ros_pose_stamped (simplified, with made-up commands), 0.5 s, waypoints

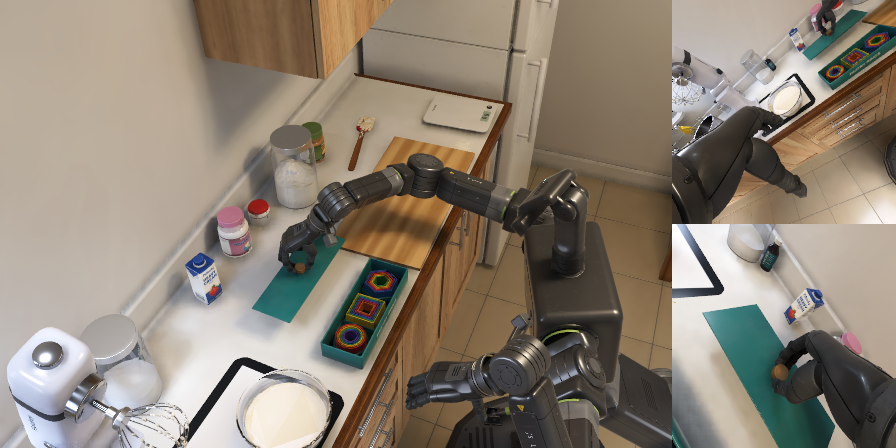R 652 -110 97, 0 0 -100, 99 14 0, 19, tips 15 29 124, 24 63 126, 6 63 125, -10 40 59, -21 40 54. L 303 374 283, 0 0 -100, -94 34 0, 96, tips 15 12 123, 21 -106 124, 4 -106 125, -13 -107 122, -28 -104 102. Base. Camera 372 1023 1331, 11 -72 -69, -99 -10 -6
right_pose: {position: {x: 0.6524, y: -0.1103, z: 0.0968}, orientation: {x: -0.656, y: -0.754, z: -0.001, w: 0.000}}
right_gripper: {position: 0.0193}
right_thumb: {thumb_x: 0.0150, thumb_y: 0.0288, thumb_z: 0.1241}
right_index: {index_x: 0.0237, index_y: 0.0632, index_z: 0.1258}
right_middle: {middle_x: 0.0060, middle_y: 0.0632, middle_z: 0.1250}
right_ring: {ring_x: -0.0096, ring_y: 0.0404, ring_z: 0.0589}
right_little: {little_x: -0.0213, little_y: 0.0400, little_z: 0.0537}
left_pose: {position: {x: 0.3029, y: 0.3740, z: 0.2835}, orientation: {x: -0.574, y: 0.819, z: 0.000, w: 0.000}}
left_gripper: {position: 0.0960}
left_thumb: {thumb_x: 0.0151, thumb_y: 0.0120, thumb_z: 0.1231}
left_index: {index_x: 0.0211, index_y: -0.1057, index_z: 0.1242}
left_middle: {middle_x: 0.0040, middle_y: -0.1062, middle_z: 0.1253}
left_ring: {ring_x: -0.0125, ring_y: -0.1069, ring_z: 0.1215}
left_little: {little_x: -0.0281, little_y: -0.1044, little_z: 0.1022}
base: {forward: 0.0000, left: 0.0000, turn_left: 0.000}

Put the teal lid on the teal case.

right_pose: {position: {x: 0.5491, y: -0.1003, z: 0.1364}, orientation: {x: -0.657, y: -0.754, z: 0.000, w: 0.001}}
right_gripper: {position: 0.0049}
right_thumb: {thumb_x: 0.0173, thumb_y: 0.0487, thumb_z: 0.1176}
right_index: {index_x: 0.0217, index_y: 0.0508, index_z: 0.1214}
right_middle: {middle_x: 0.0057, middle_y: 0.0536, middle_z: 0.1215}
right_ring: {ring_x: -0.0096, ring_y: 0.0410, ring_z: 0.0577}
right_little: {little_x: -0.0213, little_y: 0.0413, little_z: 0.0514}
left_pose: {position: {x: 0.3027, y: 0.3743, z: 0.2833}, orientation: {x: -0.574, y: 0.819, z: 0.000, w: 0.001}}
base: {forward: 0.0007, left: 0.0004, turn_left: 0.000}
